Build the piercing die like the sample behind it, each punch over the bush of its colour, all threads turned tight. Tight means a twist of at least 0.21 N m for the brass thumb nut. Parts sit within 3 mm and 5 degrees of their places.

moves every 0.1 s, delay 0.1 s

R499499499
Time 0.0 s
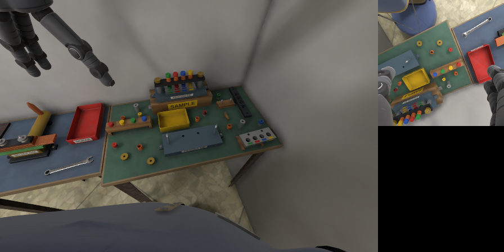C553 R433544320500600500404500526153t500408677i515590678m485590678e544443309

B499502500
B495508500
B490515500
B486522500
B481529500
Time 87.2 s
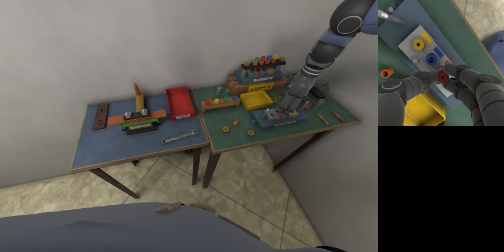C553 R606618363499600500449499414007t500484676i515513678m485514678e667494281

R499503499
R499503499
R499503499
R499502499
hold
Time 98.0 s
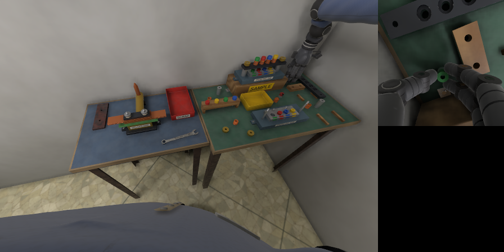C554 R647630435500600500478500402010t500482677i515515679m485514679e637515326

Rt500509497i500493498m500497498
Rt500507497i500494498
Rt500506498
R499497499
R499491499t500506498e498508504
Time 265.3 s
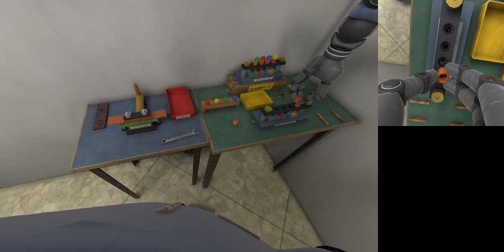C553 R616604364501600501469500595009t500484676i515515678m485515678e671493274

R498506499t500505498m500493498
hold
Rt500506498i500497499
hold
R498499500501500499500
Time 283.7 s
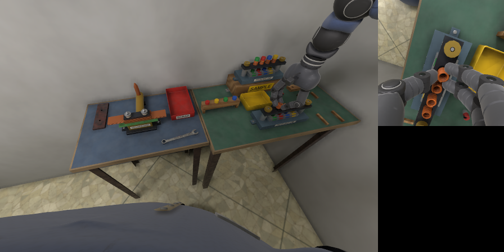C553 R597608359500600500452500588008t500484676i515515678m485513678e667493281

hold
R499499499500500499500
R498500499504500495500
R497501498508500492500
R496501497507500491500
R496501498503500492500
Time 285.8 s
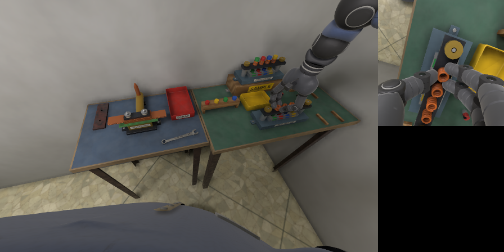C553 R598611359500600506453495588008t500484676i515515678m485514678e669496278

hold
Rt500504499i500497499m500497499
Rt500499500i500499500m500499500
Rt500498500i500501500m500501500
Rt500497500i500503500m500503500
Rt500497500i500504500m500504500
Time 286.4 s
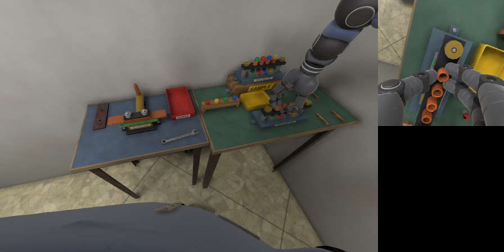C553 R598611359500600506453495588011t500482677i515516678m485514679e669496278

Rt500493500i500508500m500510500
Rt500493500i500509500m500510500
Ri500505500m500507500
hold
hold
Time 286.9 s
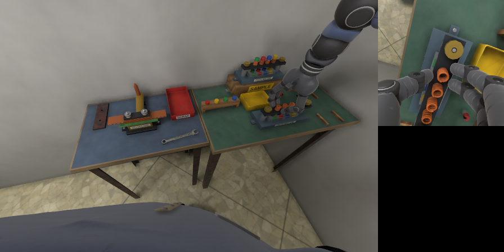C553 R598611359500600506453495588028t500475677i515525678m485525678e669496278

hold
hold
R499495499
R499489499
R493484502
R484481506499499500500
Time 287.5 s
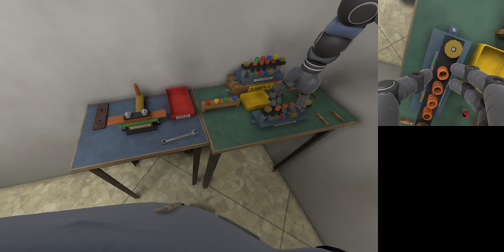C553 R597609359500600506453495588029t500474677i515526678m485526679e669495278

R472484512499498500500
R461492517499497499500e475489532
R455499519498496499500e469490539
R453501519498495500500e469495539
R454503519499495500500e472499536
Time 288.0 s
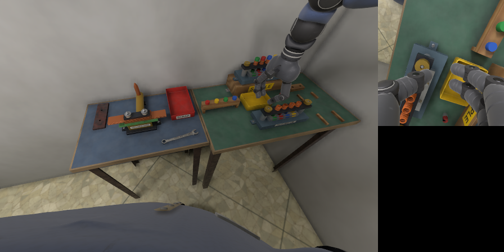C553 R579604367500600503448498585029t500474677i515526678m485526679e658488292

R455504518500495500500m500499500e470501536
R455506518499495500500e469502535
R454508519499495501500e466504535
R458510518499496501500
R463512515500497500500
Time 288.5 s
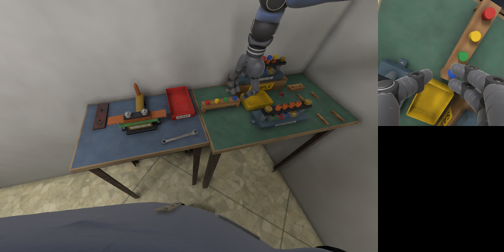C553 R554608378500600500440500580029t500474677i515526678m485525678e638487313

R473512510500498500500
R485512505
R495508502
R498503499
hold
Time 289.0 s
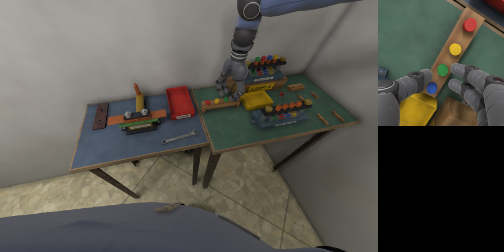C554 R545614382500600499438500579029t500474677i515526678m485525678e629492323

hold
hold
R499506500t500505500i500495500m500494500e500503502
R499513499
R499512499500499500500t500505500i500495500m500494500
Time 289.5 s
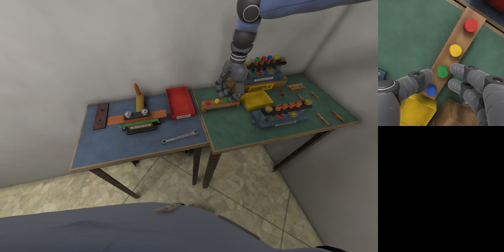C553 R545617382500600500438500579024t500476677i515523678m485522679e629492323

R499507499t500505500i500495500m500494500
R499502499t500505500i500495500m500494500
Rt500505500i500495500m500494500
Rt500500499i500495500m500499500
Rt500499499i500494500m500499499
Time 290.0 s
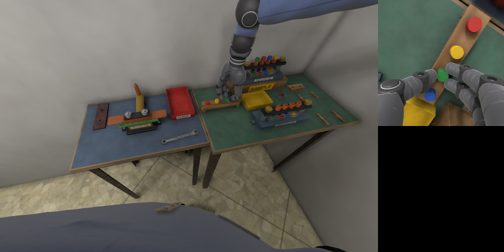C553 R545619382499600500437500578012t500482677i515517678m485516679e629494324

Rt500504498i500498499m500496498
Rt500509498i500498498m500493498
Rt500511497i500497498m500492498
Ri500495498
hold
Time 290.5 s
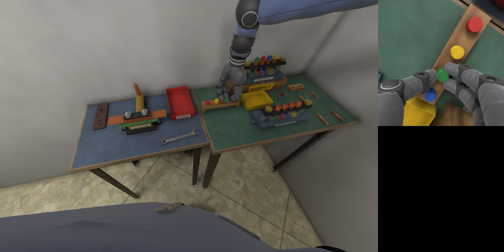C553 R545620382499600500437500578010t500483677i515515678m485516678e629495324

R499499500
R499493499
R499485499
R499473499
R500463499e500480488
R505457497e503476483
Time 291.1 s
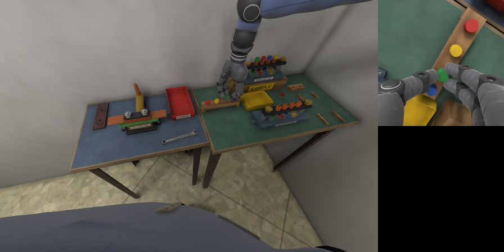C554 R545614382500600500437500578010t500483677i515515678m485516679e629491322

R512458494e510479479
R526468488e521486474
R537479483e530493470
R543486481e533497468
R544489481e528489464
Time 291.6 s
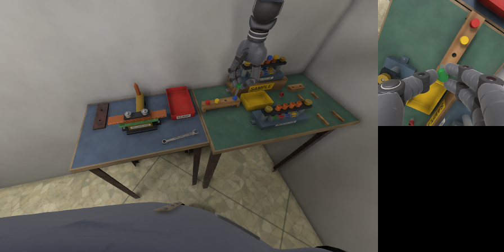C553 R556595377499600500437499578010t500483677i515515678m485516679e638481309

R543491480e522484462
R543491480e525491462
R544493480e528501464
R544495481e528506466
R540497482e525507469
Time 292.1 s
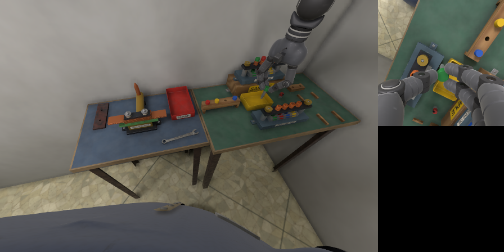C553 R581591366499600500437499578010t500483677i515515678m485516679e653476287

R534499484e521507474
R521503490e514507485
R510505495e508506494
R503503498e504504498
Re502503500
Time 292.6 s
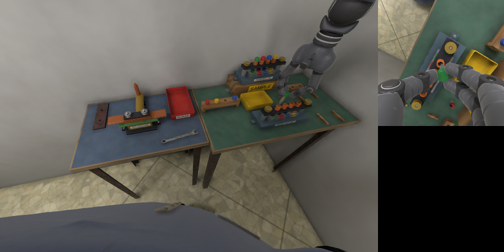C553 R597592360499600500437500578010t500483677i515515678m485516679e662480276

hold
hold
R499501499
R499503498501500500500
R499504498
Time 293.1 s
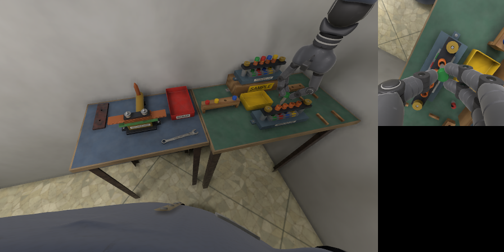C553 R598593360500600500437500578010t500483677i515515678m485516679e662480276

R499503499
R498503500
R498503500
R499504499
R499504499
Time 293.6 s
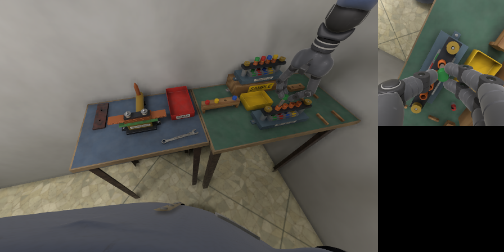C553 R598596359500600500437499578010t500483677i515515678m485516679e663482276

R499503499
R498502499
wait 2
R499498500
hold
R499499499e500499500
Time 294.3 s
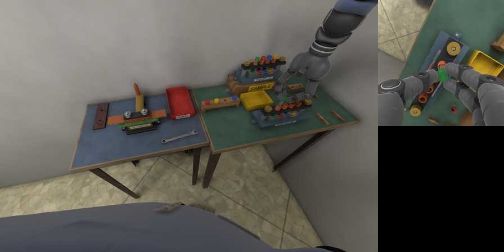C553 R598598359500600501437499578010t500483677i515515678m485516679e664483277

R498503499502500498500
R498508498504500498500
R499513498
R500515499501500499500
R499512500
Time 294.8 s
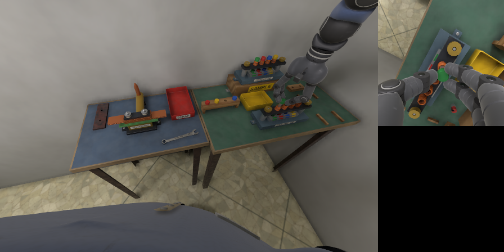C553 R598602359501600504437498578010t500483677i515515678m485516679e665485277

R498507499t500508497m500491496
R498502499
hold
hold
hold
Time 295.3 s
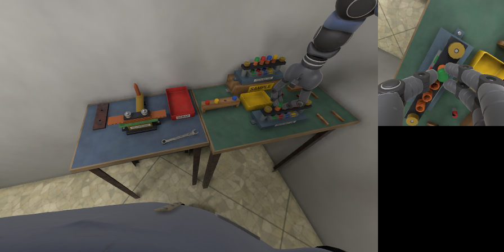C553 R597606359502600504437498578010t500483677i515515678m485515678e665487279

Rt500506498i500496499m500494498
Rt500502499i500499499m500498499
Rt500499500i500501500m500501500
Rt500498500i500502500m500502500
Rt500497500i500503500m500503500
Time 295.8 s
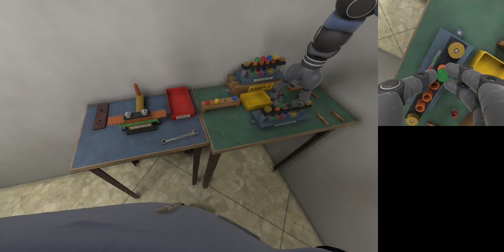C553 R598606359502600504437498578013t500482677i515516678m485517679e665487279

Rt500496500i500505500m500504500
Rt500493500i500508500m500508500
Rm500506500
Ri500504500
hold
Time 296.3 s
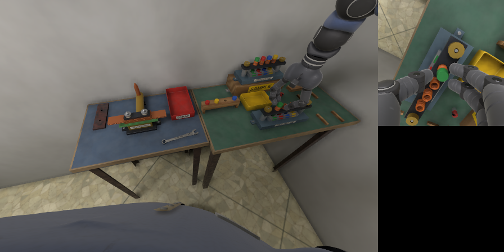C553 R598606359502600504437498578028t500474677i515524678m485524679e665487279

hold
R499498499
R499497499
R499491499e499496497
R496485500e497493497
R481485504499500500500e490492509
R465490507499499500500e482492522
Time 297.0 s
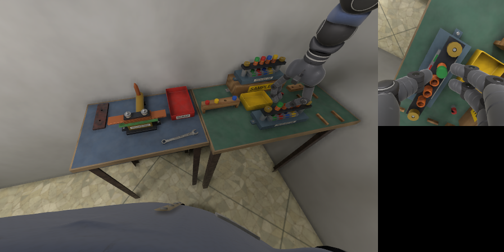C553 R596602360502600504437498578029t500474677i515525678m485525679e664484278

R454496510499498500500e477493530
R449500511499497501500e474495534
R449503511499496501500e472497535
R448503511500496501500e471499535
R448505511500496501500e469501535
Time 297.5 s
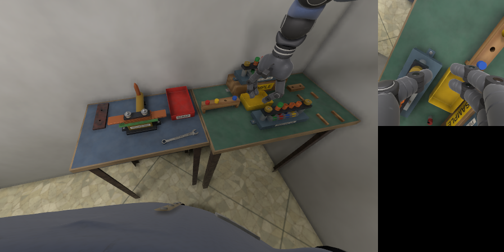C553 R571602365501600502433499574029t500474677i515525678m485525679e649479295

R448505511500496501500e468502534
R448506511499496501500e467504534
R448507511500496501500e466505533
R449508511500496501500e465507532
R450510510500496501500e466509530
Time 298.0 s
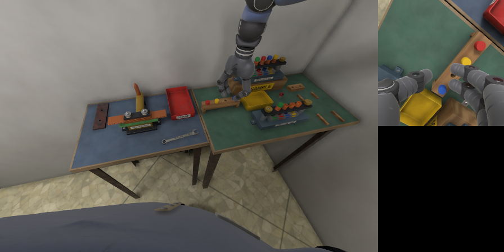C553 R542606372501600501428500569029t500474677i515525678m485525679e629479314

R454511510500498501500e467511528
R460513508500498501500e472512524
R474513506
R487512502
R495506500
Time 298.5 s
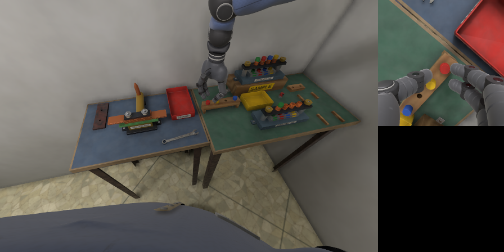C554 R523613376500600500425500566029t500474677i515525678m485525679e612483328

hold
R499499499500500500500
hold
R499500500t500505500i500496500m500494499
R499506500t500506500i500495500
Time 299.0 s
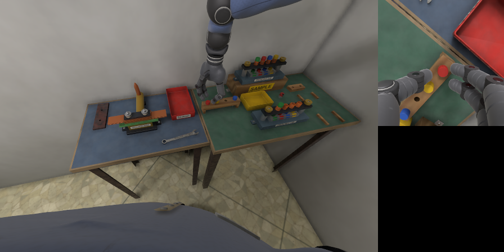C553 R522615376499600500425500566029t500474677i515525678m485525679e611485330

R499512499t500506500i500495500m500494500
R499512499t500506500i500495500m500495500
R499507499t500506500i500495500m500495500
R498502499t500506500i500495500m500494500
R498500499t500501500i500499500m500499500
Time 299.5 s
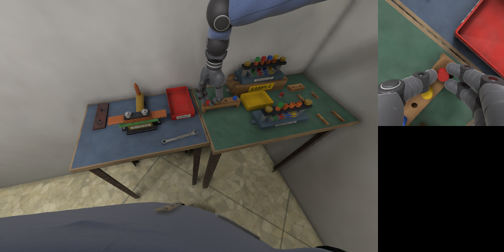C554 R522619376499600500425500566013t500483677i515518678m485517678e611488332

Rt500503498i500498499m500498499
Rt500506497i500496498m500496498
Rt500508496i500494497m500494497
Rt500508497i500495498
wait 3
R499498500
R499492500e500495497
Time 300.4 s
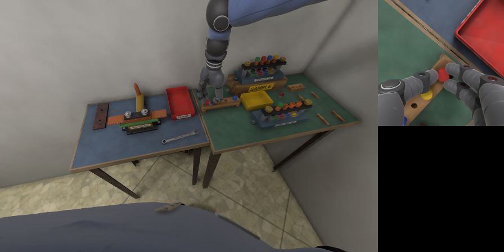C553 R522620377500600500425500566010t500484676i515517678m485516678e611489332

R499483499
R499470499
R501460499
R510459497500501500500e510478481
R522464494499504500500e519480477
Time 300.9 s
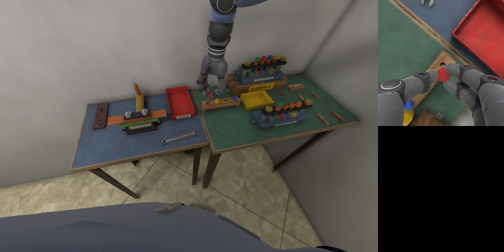C554 R523605376499600500425499566010t500484676i515517678m485516678e612481327

R535472493499507500500e529488474
R545481491500509500500e536495472
R549486490500511499500e539499471
R549487490500513499500e537500471
R549489490499514499500e536502471
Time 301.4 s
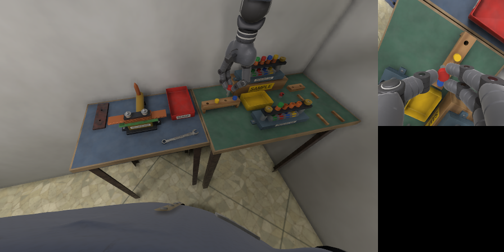C553 R545593372499600500437499578010t500484676i515517678m485516678e629475311

R549489490499514499500e535503470
R548490490499514500500e533504469
R549491490499514499500e531505469
R550492490500514499500e530506469
R549493490500514499500e529507469
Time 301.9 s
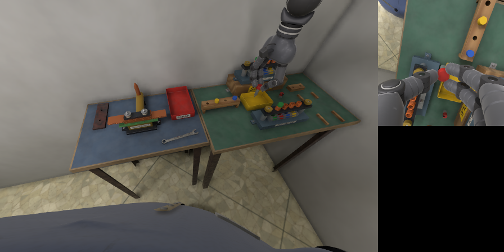C553 R574589367499600500461500592010t500484676i515517678m485516678e648476293

R549495490500512499500e527509469
R549497490500511499500e520501468
R546501490499510499500e514495470
R539505491500508499500e513501477
R524510495500505499500
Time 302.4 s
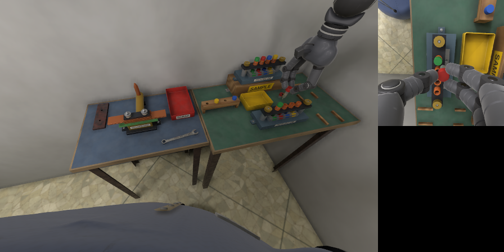C553 R600588362499600500482500598010t500484676i515517678m485516678e661477275

R511511498
R502507500
hold
hold
hold
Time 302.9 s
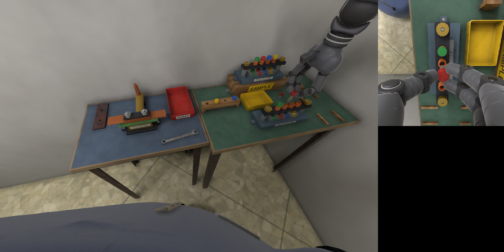C553 R606593361499600500484500599010t500484676i515517678m485516678e664480272

R499501499
R499503499
R498504499
R498503499
R498502499
